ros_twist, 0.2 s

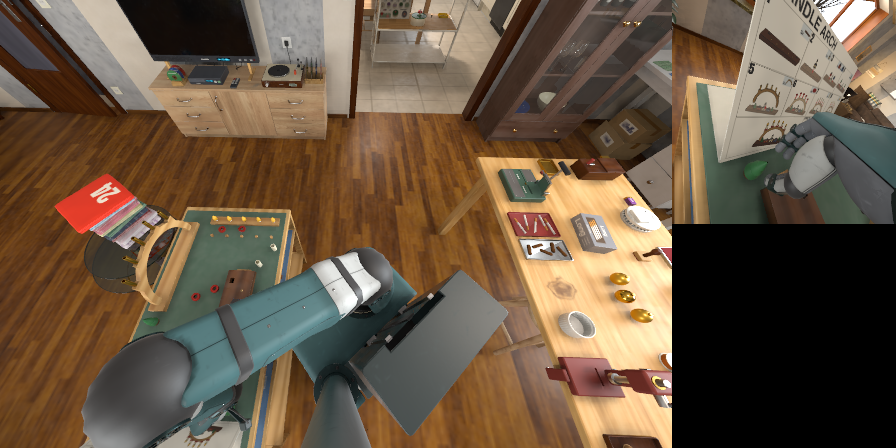R 88 489 874, 0 0 -100, 8 100 0, 34, tips 15 23 124, 24 71 125, 6 71 125. Base. Camera -9 131 1711, 38 -31 -87, -63 -77 0

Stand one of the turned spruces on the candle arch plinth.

twist: {linear: {x: -0.012, y: 0.007, z: -0.041}, angular: {x: 0.00, y: 0.00, z: 0.00}}
gripper: {position: 0.034}
thumb: {thumb_x: 0.000, thumb_y: 0.000, thumb_z: 0.000}
index: {index_x: 0.000, index_y: 0.000, index_z: 0.000}
middle: {middle_x: 0.000, middle_y: 0.000, middle_z: 0.000}
cmd_vel: {linear: {x: 0.000, y: 0.000}, angular: {z: 0.00}}
